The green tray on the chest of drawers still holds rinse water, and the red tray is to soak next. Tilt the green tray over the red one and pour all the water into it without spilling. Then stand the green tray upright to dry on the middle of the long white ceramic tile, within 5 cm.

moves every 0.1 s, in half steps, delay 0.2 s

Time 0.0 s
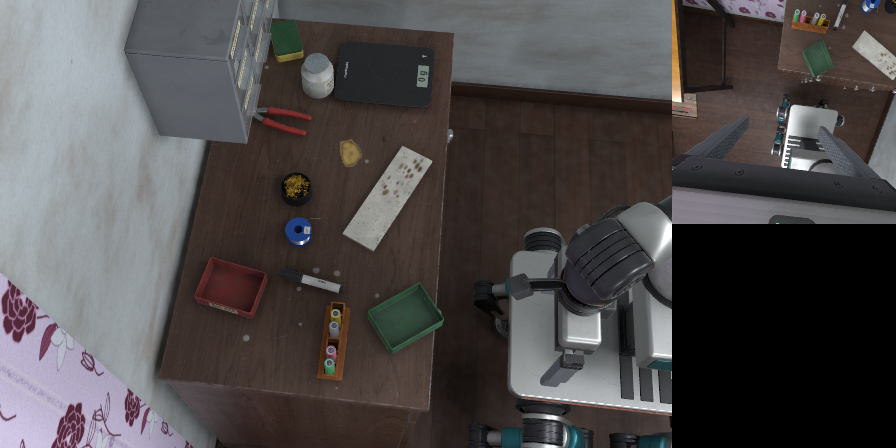C564 R570768334500600500512500599128e645703379

hold
R496506505
R489514510499498502500
R474534523499494506500
R458554537498488513496
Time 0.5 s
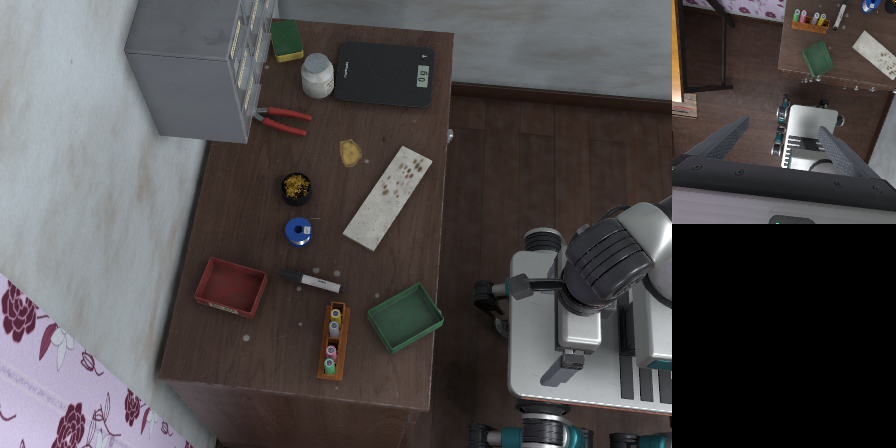C564 R570768334500600500512500599128e645703379

R441576554498480519500
R427590565495474524500
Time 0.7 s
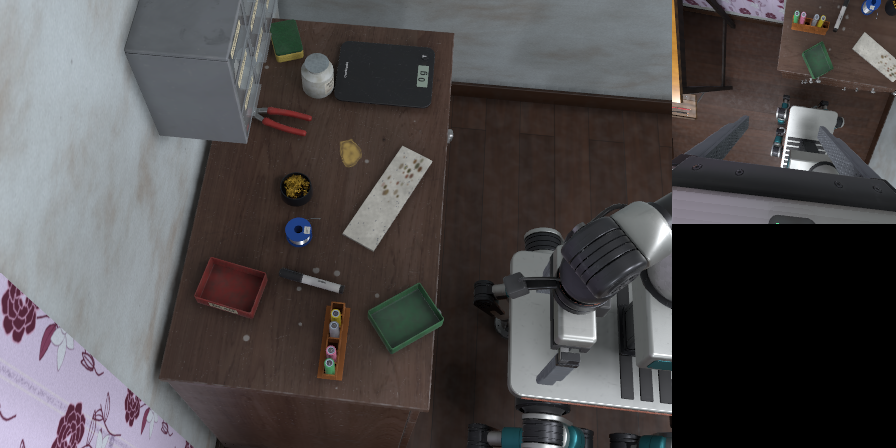C564 R568770336499600500511500599128e645703379

R419600572495470529500
R416602573494468531500
